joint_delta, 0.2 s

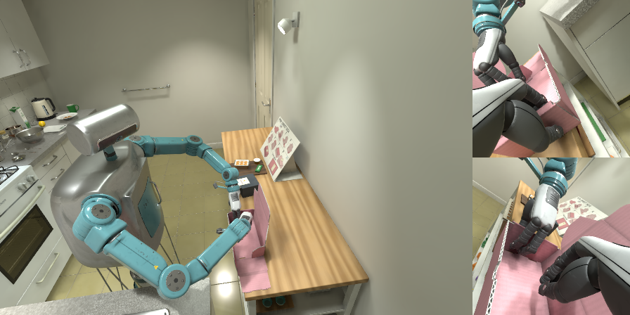R joints 54 29 -60 82 80 -43 -30, 539 -45 63, 10 26 -96, 44 86 27, 0, tips 15 40 125, 21 53 126, 4 53 126. L joints 77 29 -96 79 102 -42 -42, 498 60 33, 1 0 -100, -15 99 0, 3, tips 16 -39 122, 21 -56 124, 5 -59 124. Torso joints 362. Base. Camera 454 -798 911, 7 85 -52, 99 -12 -6

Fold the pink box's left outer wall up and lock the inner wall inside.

R463432536404612522348500t502516494i499488495m500494497 L500500500500500500500497t504469483i498523487m500510495 B500500500
